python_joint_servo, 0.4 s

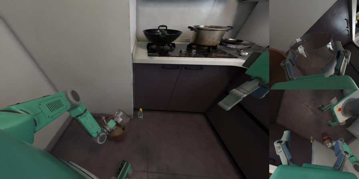R joints 139 33 63 113 -52 -79 25, 399 -168 916, 0 0 -100, -67 74 0, 116. L joints 59 36 35 86 128 -90 34, 476 337 443, 99 -13 -3, -4 -51 86, 106. Torso joints 95. Base. Head 24 40. Camera 120 36 1107, 70 31 -65, 41 -91 0
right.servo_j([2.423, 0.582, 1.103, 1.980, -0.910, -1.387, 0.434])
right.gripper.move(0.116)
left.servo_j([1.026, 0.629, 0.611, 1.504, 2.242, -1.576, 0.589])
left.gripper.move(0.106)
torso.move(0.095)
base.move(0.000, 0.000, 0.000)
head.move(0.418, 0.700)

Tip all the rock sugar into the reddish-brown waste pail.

right.servo_j([2.425, 0.583, 1.104, 1.980, -0.909, -1.388, 0.433])
left.servo_j([1.254, 0.642, 0.432, 1.743, 2.255, -1.644, -0.038])
left.gripper.move(0.097)
